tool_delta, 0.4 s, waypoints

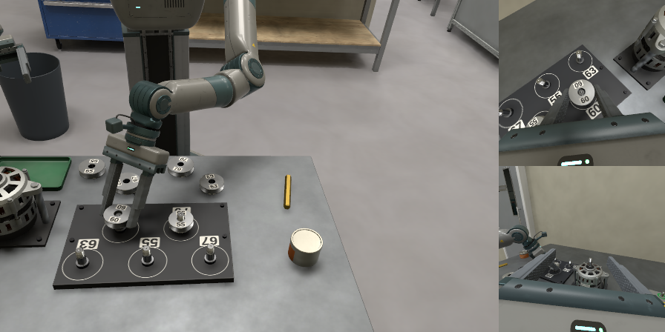R -514 461 792, 47 7 -88, -88 12 -46, 128. L -227 662 620, -23 83 -50, -91 0 42, 60. Camera 718, 5 63 78, 100 -8 0

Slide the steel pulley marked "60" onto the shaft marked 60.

R500500500500500500500 L493500510500500500490
